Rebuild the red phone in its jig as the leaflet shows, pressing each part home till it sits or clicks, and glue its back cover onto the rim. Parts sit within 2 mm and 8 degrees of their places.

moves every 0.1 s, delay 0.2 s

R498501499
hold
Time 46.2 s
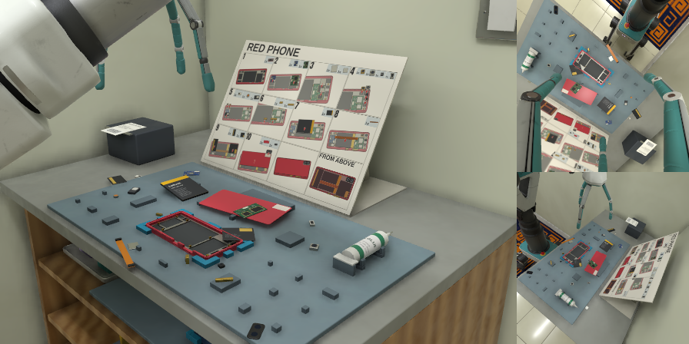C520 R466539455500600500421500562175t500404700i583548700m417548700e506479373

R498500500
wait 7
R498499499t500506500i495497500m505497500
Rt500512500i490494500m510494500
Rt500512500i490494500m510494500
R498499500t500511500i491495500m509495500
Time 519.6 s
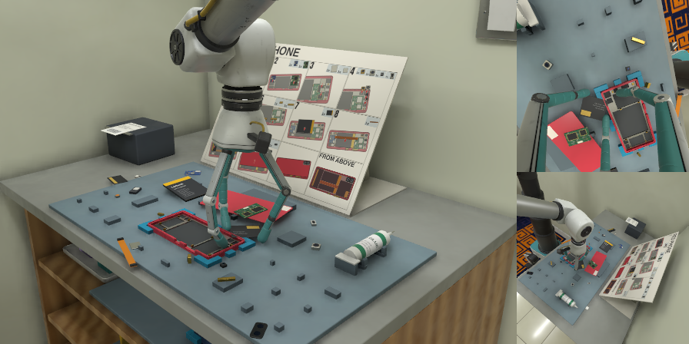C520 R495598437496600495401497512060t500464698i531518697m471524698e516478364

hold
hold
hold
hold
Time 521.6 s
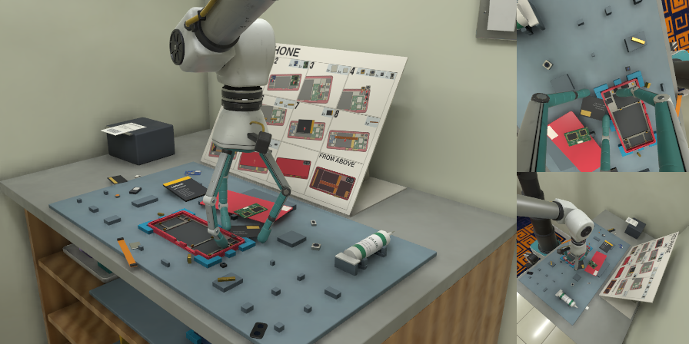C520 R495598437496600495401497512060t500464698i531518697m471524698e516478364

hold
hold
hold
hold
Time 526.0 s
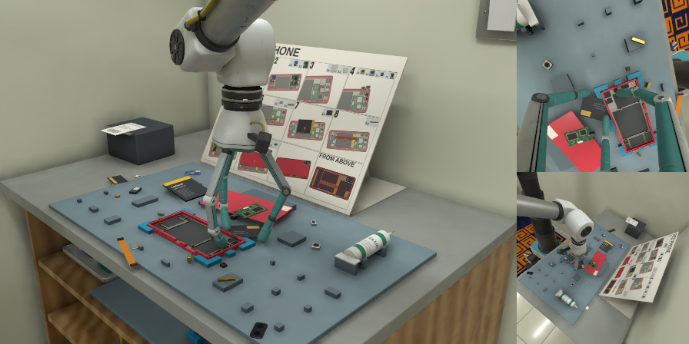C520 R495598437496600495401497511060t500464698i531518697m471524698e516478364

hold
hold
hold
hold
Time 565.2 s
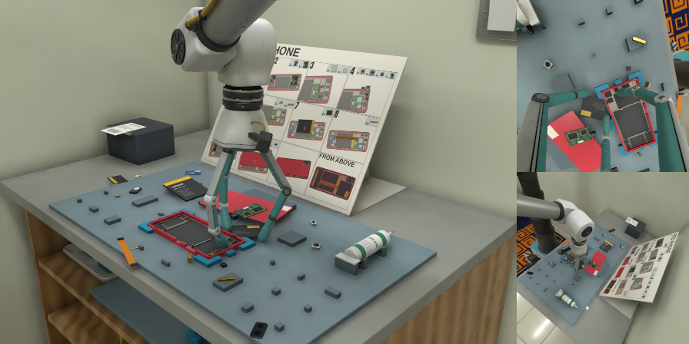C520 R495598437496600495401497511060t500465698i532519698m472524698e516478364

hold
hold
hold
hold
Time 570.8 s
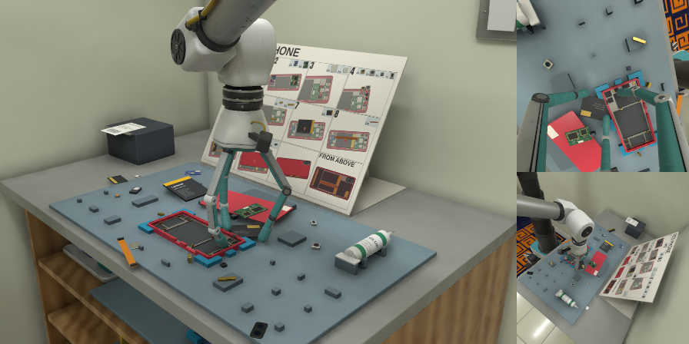C520 R495598438496600495401497511060t500465698i532519698m472524698e516478364

hold
hold
hold
hold
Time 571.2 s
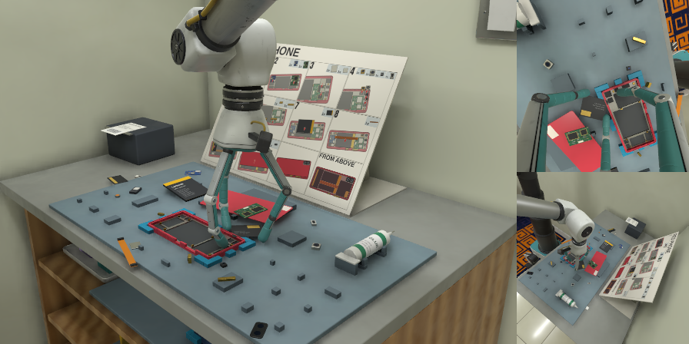C520 R495598438496600495401497511060t500465698i532519698m472524698e516478364

hold
hold
hold
hold
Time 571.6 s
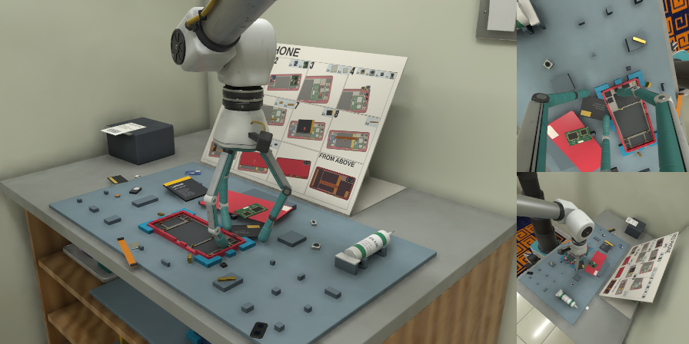C520 R495598438496600495401497511060t500465698i532519698m472524698e516478364

hold
hold
hold
hold
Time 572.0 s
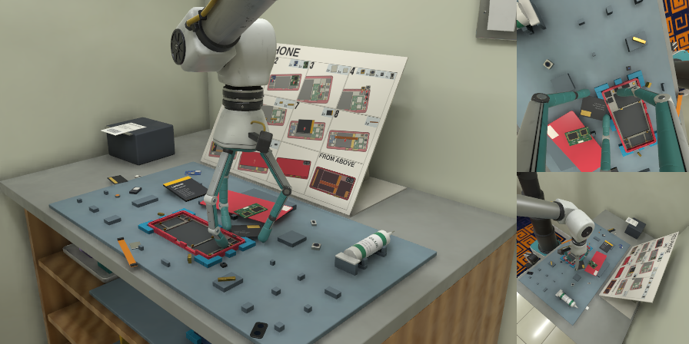C520 R495598438496600495401497511060t500465698i532519698m472524698e516478364

hold
hold
hold
hold
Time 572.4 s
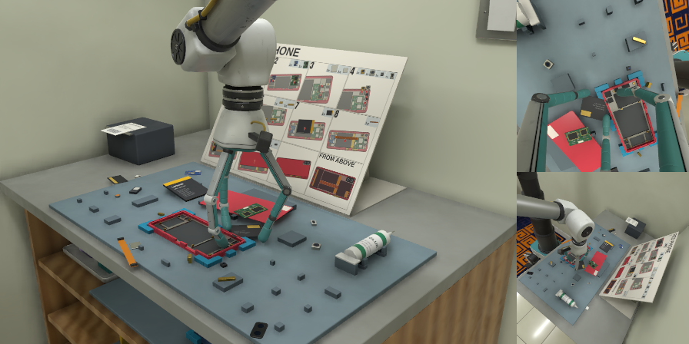C520 R495598438496600495401497511060t500465698i532519698m472524698e516478364

hold
hold
hold
hold
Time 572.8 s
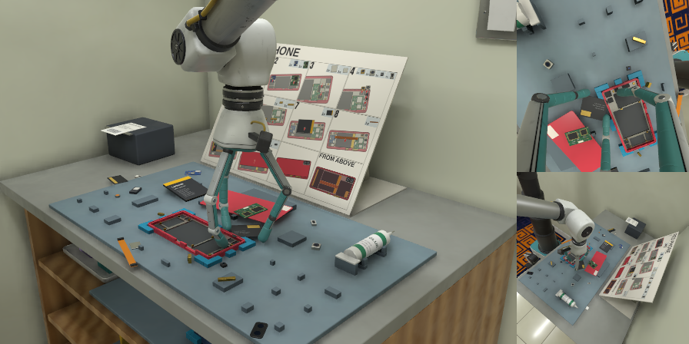C520 R495598438496600495401497511060t500465698i532519698m472524698e516478364

hold
hold
hold
hold
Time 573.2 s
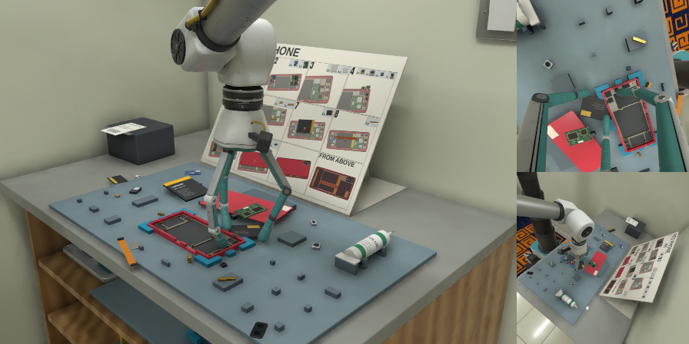C520 R495598438496600495401497511060t500465698i532519698m472524698e516478364

hold
hold
hold
hold
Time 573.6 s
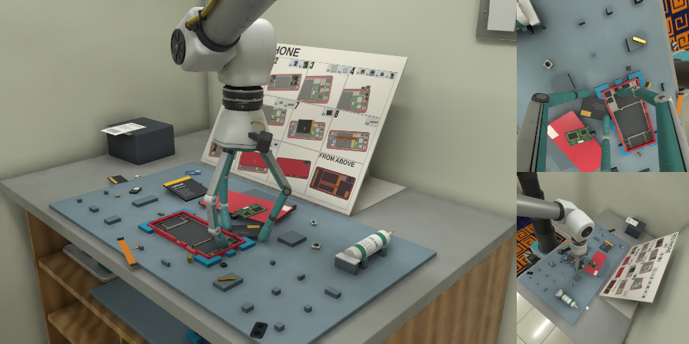C520 R495598438496600495401497511060t500465698i532519698m472524698e516478364

hold
hold
hold
hold
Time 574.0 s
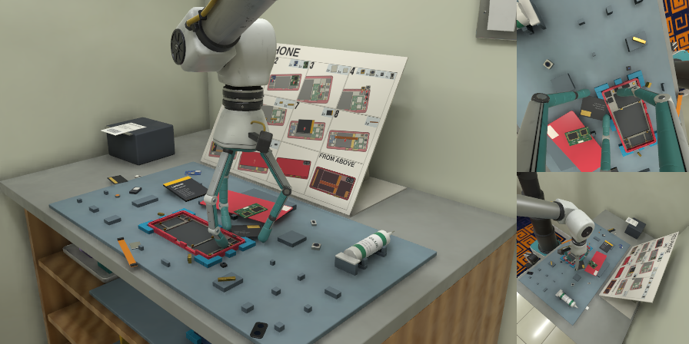C520 R495598438496600495401497511060t500465698i532519698m472524698e516478364

hold
hold
hold
hold
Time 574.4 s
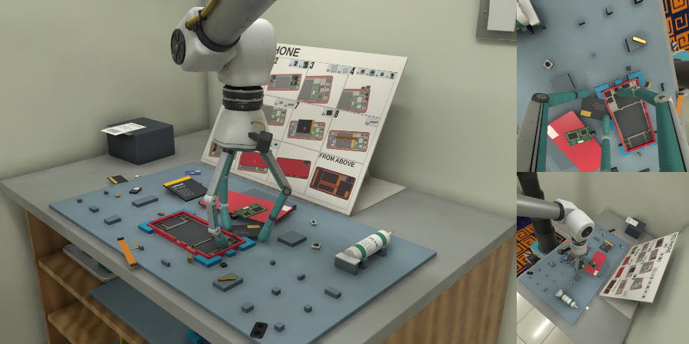C520 R495598438496600495401497511060t500465698i532519698m472524698e516478364

hold
hold
hold
hold
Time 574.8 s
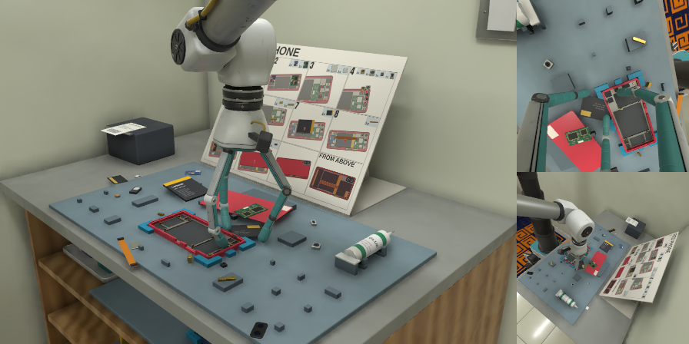C520 R495598438496600495401497511060t500465698i532519698m472524698e516478364

hold
hold
hold
hold
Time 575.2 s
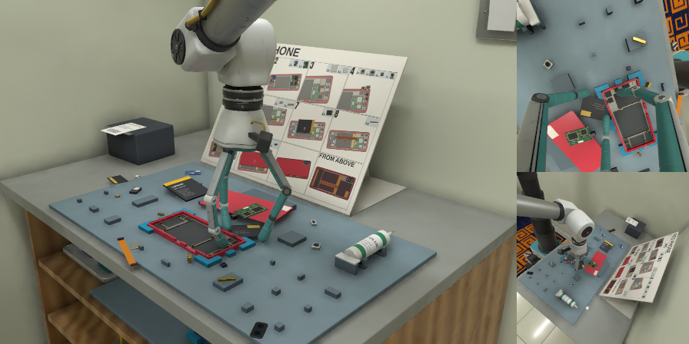C520 R495598438496600495401497511060t500465698i532519698m472524698e516478364

hold
hold
hold
hold
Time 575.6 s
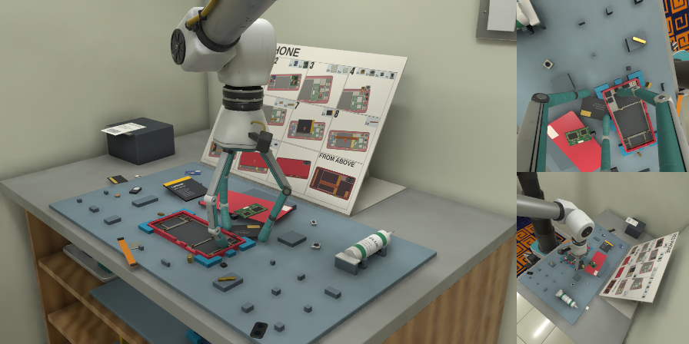C520 R495598438496600495401497511060t500465698i532519698m472524698e516478364

hold
hold
hold
hold
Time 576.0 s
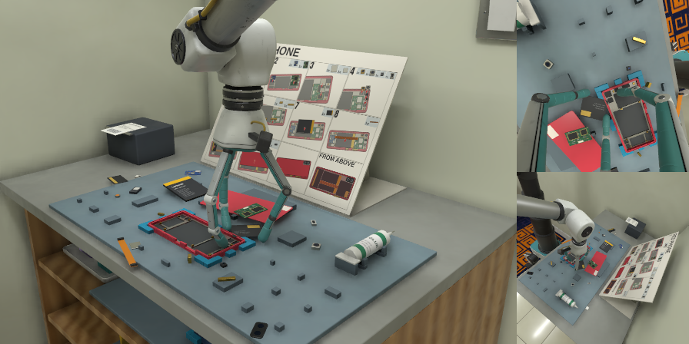C520 R495598438496600495401497511060t500465698i532519698m472524698e516478364

hold
hold
hold
hold
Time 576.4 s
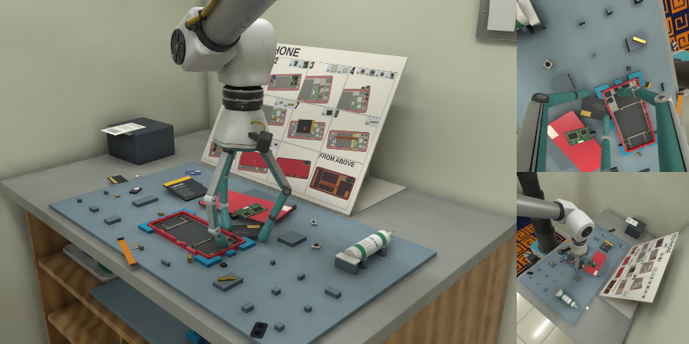C520 R495598438496600495401497511060t500465698i532519698m472524698e516478364

hold
hold
hold
hold
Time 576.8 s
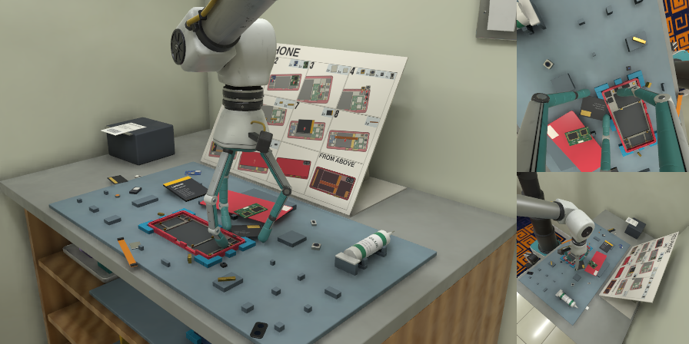C520 R495598438496600495401497511060t500465698i532519698m472524698e516478364

hold
hold
hold
hold
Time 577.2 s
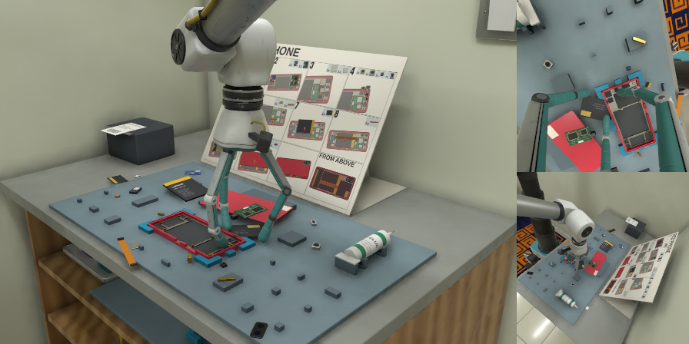C520 R495598438496600495401497511060t500465698i532519698m472524698e516478364

hold
hold
hold
hold
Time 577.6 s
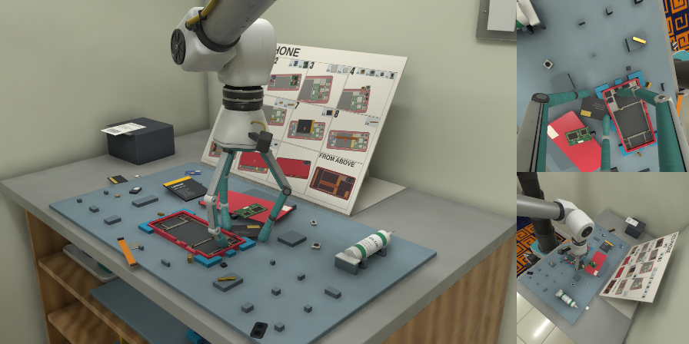C520 R495598438496600495401497511060t500465698i532519698m472524698e516478364

hold
hold
hold
hold
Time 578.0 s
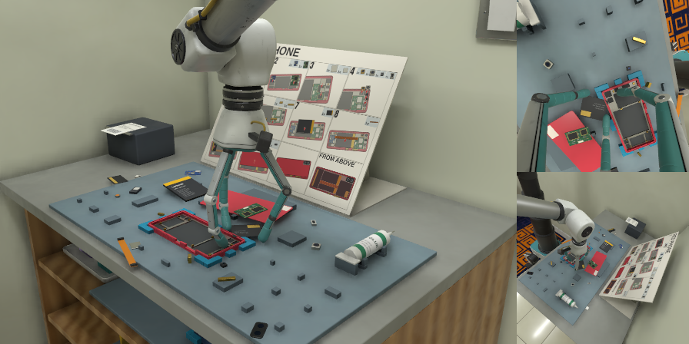C520 R495598438496600495401497511060t500465698i532519698m472524698e516478364

hold
hold
hold
hold
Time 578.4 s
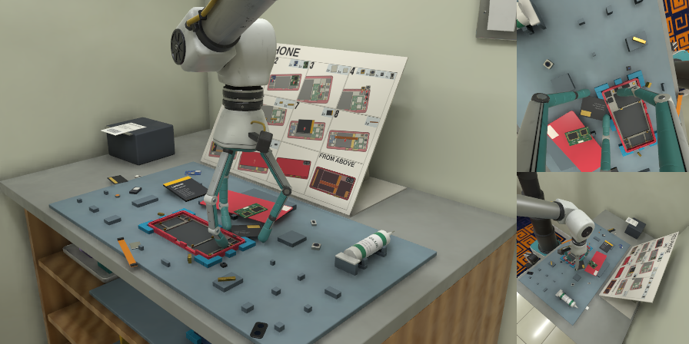C520 R495598438496600495401497511060t500465698i532519698m472524698e516478364

hold
hold
hold
hold
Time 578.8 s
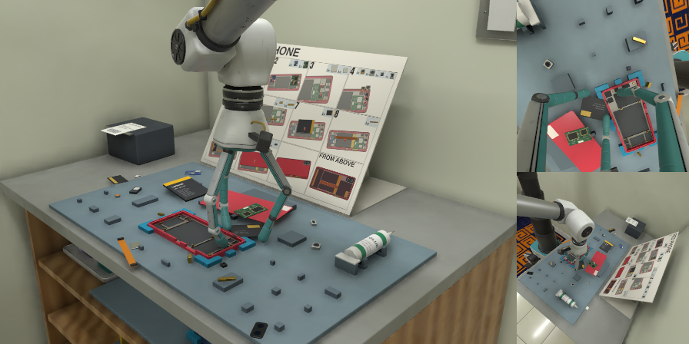C520 R495598438496600495401497511060t500465698i532519698m472524698e516478364

hold
hold
hold
hold
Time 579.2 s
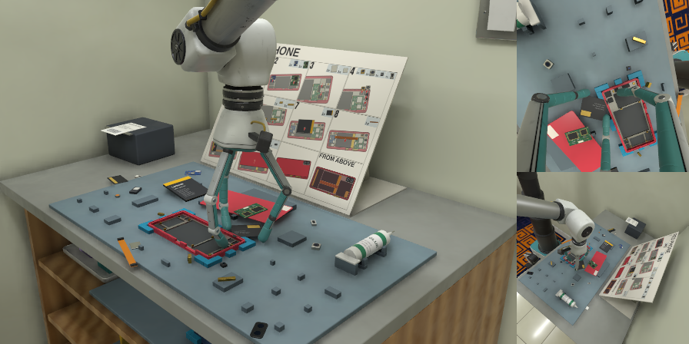C520 R495598438496600495401497511060t500465698i532519698m472524698e516478364

hold
hold
hold
hold
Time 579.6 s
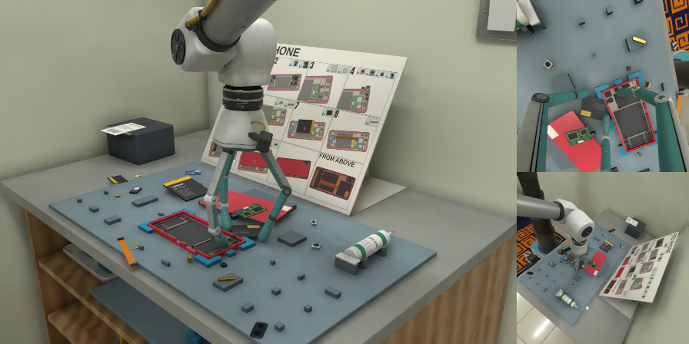C520 R495598438496600495401497511060t500465698i532519698m472524698e516478364

hold
hold
hold
hold
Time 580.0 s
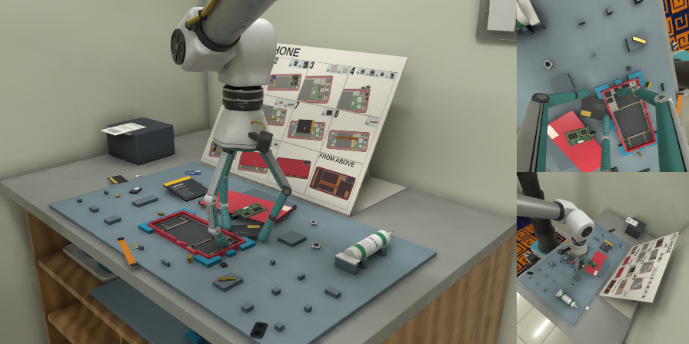C520 R495598438496600495401497511060t500465698i532519698m472524698e516478364

hold
hold
hold
hold
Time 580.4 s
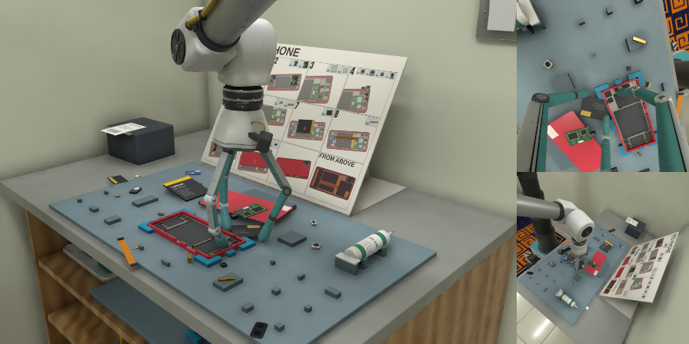C520 R495598438496600495401497511060t500465698i532519698m472524698e516478364

hold
hold
hold
hold
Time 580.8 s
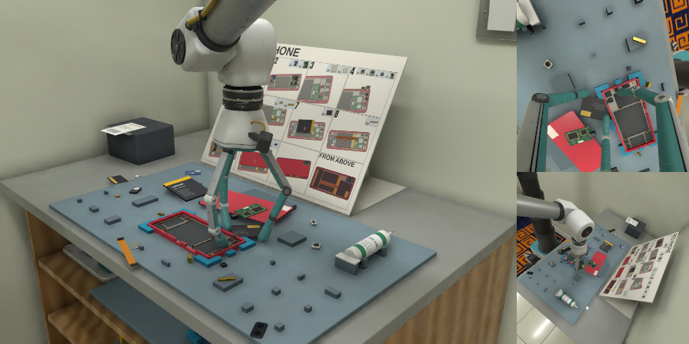C520 R495598438496600495401497511060t500465698i532519698m472524698e516478364

hold
hold
hold
hold
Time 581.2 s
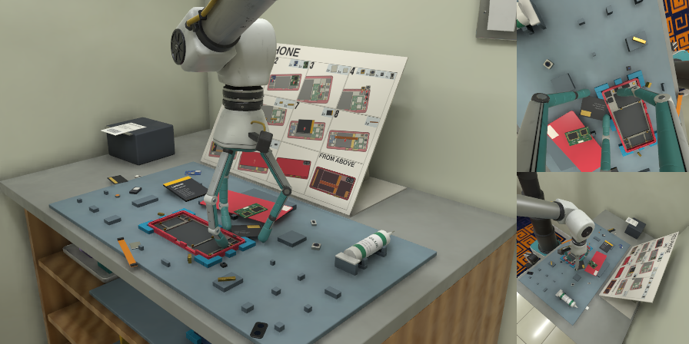C520 R495598438496600495401497511060t500465698i532519698m472524698e516478364

hold
hold
hold
hold
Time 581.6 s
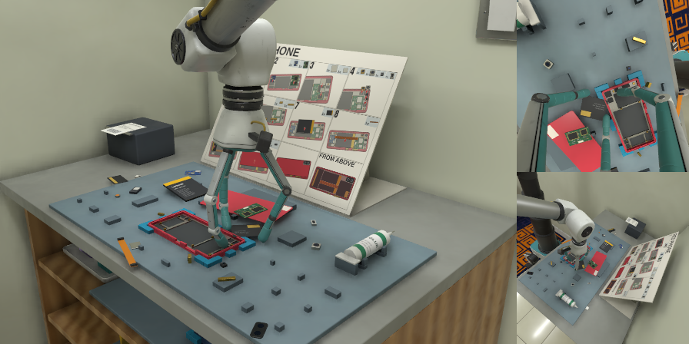C520 R495598438496600495401497511060t500465698i532519698m472524698e516478364

hold
hold
hold
hold
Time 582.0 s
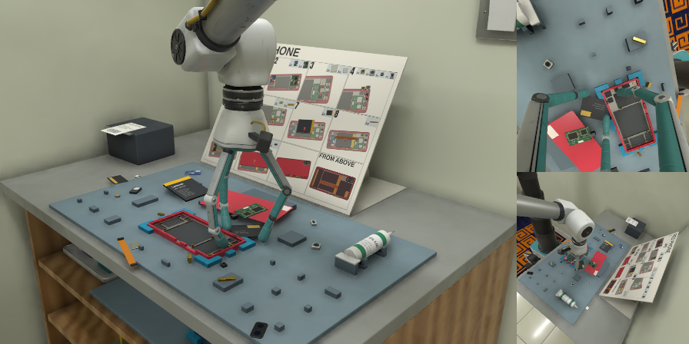C520 R495598438496600495401497511060t500465698i532519698m472524698e516478364

hold
hold
hold
hold
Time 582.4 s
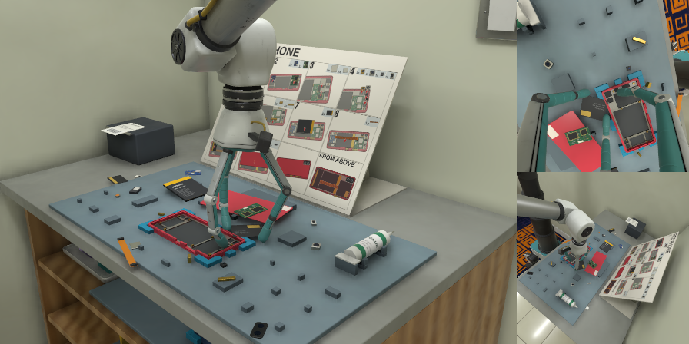C520 R495598438496600495401497511060t500465698i532519698m472524698e516478364

hold
hold
hold
hold
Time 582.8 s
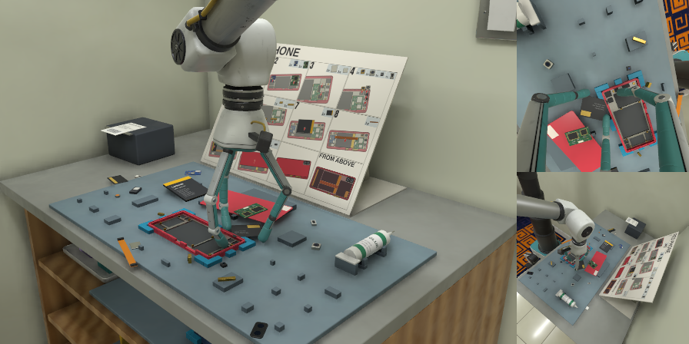C520 R495598438496600495401497511060t500465698i532519698m472524698e516478364

hold
hold
hold
hold
